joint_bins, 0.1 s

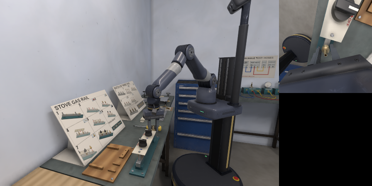R joints -16 62 62 0 56 113, 610 161 67, 0 0 -100, 99 -11 0, 32. Torso joints 546. Base. Camera 951 833 438, -35 -91 -20, -93 36 -2

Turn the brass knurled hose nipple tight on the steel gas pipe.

128 128 128 128 128 85 74 128 128 128 128
